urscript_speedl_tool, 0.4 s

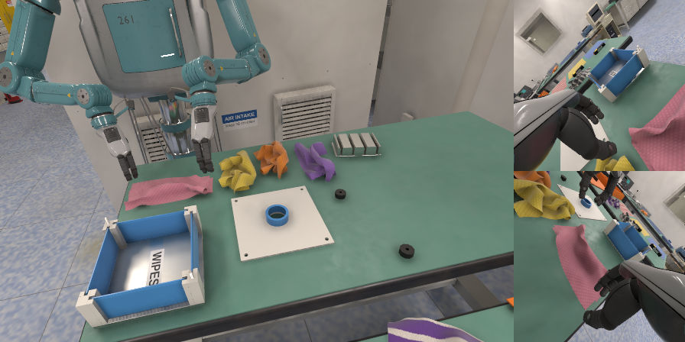R -411 450 689, -7 99 11, 50 13 -85, 39, tips 15 19 124, 21 74 125, 4 74 125. L -160 390 614, 1 100 0, -11 0 99, 47, tips 15 -15 125, 21 -78 126, 4 -77 125. Base. Camera 503, -5 57 82, 100 8 0

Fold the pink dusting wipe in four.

speedl(in_tool([0.002, 0.004, 0.046, 0.00, 0.00, -0.01]), a=5) # right
rq_move(148) # right
set_thumb([0.000, 0.000, 0.000]) # right
set_index([0.000, 0.000, 0.000]) # right
set_middle([0.000, 0.000, 0.000]) # right
speedl(in_tool([0.000, 0.000, 0.000, 0.00, 0.00, 0.00]), a=5) # left
rq_move(130) # left
set_thumb([0.000, 0.000, 0.000]) # left
set_index([0.000, 0.000, 0.000]) # left
set_middle([0.000, 0.000, 0.000]) # left
set_base([0.000, 0.000, 0.000])
